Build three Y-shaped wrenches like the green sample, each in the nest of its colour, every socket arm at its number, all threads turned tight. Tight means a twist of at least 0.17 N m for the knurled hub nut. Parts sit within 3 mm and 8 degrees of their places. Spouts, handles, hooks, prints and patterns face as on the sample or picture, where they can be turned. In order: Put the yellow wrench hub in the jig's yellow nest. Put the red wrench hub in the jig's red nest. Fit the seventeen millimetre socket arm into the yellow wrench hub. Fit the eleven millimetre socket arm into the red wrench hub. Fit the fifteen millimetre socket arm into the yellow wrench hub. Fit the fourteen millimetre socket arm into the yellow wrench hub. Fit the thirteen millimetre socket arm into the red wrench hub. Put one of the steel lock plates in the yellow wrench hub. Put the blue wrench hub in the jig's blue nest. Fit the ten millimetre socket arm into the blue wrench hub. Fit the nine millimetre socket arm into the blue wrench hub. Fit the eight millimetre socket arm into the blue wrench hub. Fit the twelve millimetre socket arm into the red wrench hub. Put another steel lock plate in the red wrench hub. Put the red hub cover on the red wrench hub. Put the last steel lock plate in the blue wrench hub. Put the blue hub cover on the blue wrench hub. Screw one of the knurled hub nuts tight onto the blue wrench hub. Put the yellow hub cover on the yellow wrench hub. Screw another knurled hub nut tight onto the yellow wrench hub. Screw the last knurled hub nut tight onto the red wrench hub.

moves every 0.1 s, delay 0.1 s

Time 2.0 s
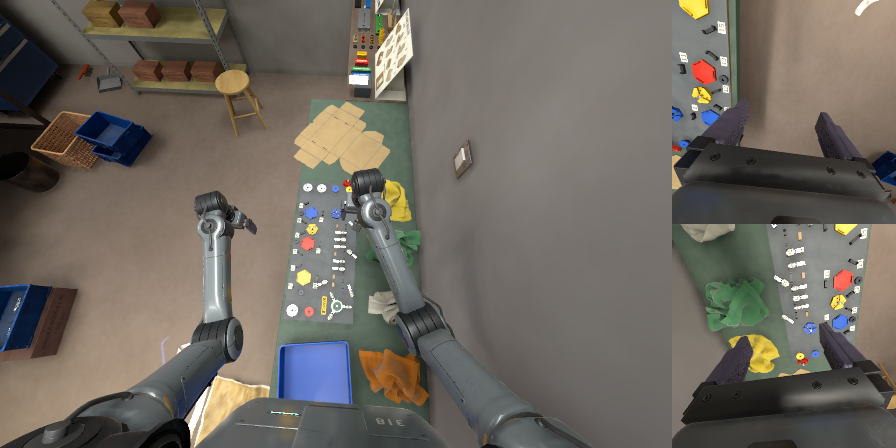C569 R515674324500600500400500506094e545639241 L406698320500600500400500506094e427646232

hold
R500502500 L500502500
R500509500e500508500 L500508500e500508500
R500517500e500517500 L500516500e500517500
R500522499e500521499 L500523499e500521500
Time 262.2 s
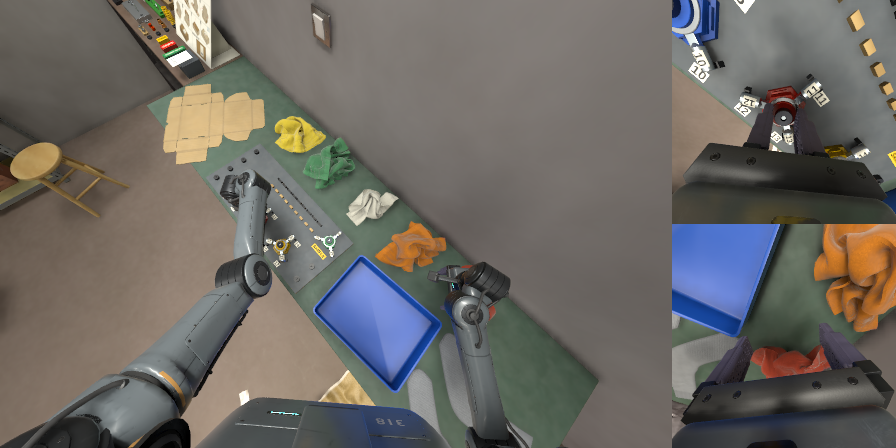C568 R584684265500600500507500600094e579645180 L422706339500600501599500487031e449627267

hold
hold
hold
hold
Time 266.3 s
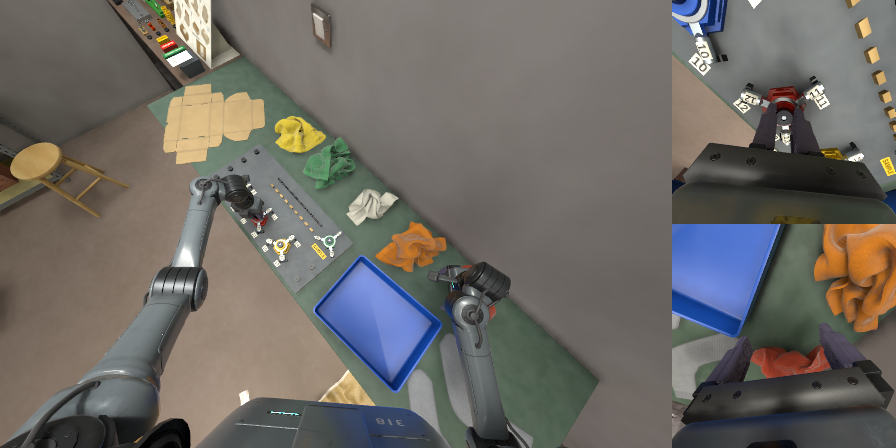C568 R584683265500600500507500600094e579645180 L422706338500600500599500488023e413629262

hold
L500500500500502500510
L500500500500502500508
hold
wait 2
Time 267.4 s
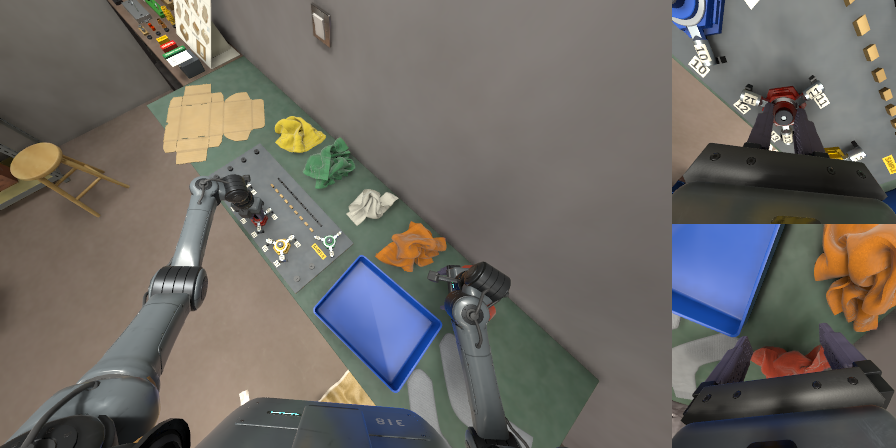C568 R584683265500600500507500600094e579645180 L422706338500600500599500486031e413629262

L500480501e506500502
L501473501e515503503
L502471501e531508502
L501473501500500500500e543510500
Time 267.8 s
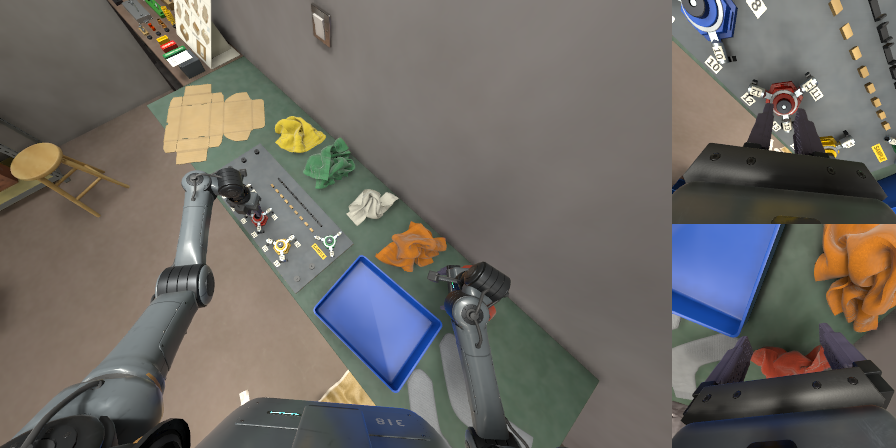C568 R584684265500600500507500600094e579645180 L422696339500600501599500486031e416629263

L501480498e538506500
L500487497e525502501
L499492499e513500501
Le505500501
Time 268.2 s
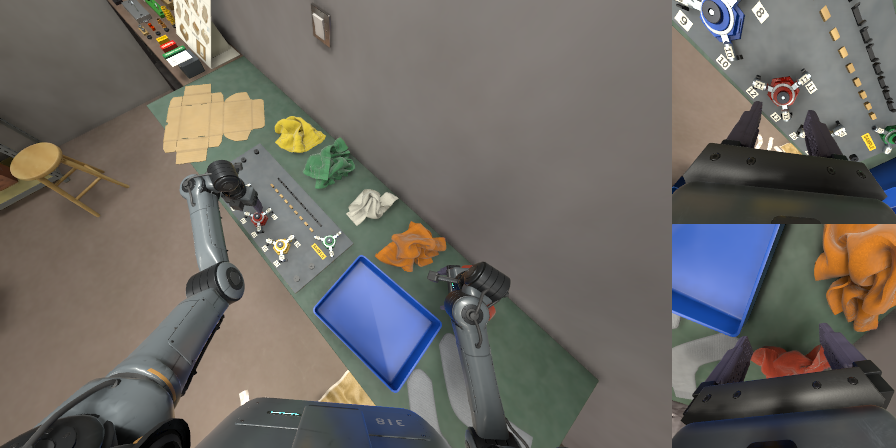C568 R584684265500600500507500600094e579645180 L422688338500600501599500486060e431632263

hold
L500500500
hold
hold
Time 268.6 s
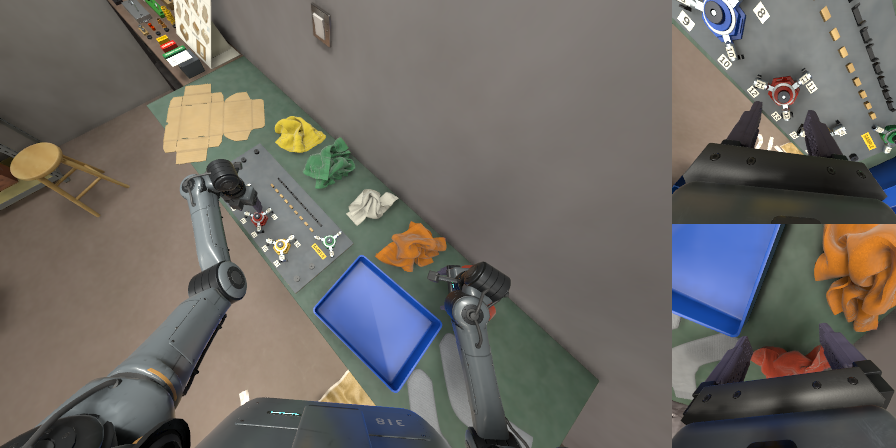C568 R584683265500600500507500600094e579645180 L422687338500600500599500486060e433632263

hold
hold
hold
hold
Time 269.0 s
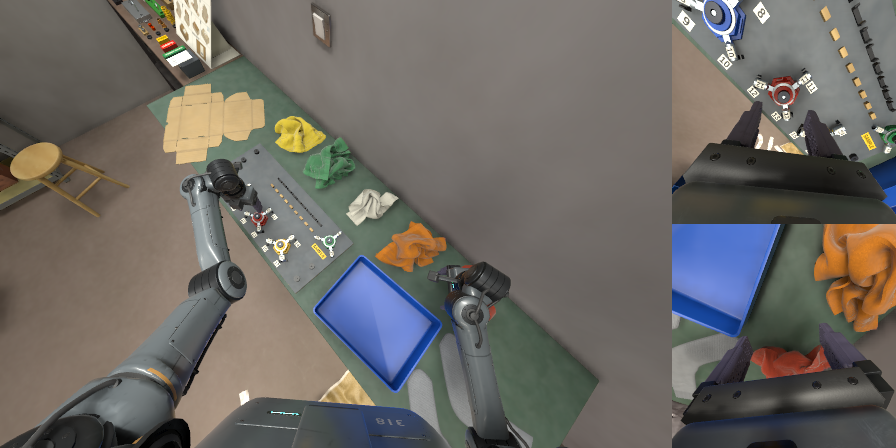C568 R584683265500600500507500600094e579645180 L422687338500600500599500486060e433632263

done
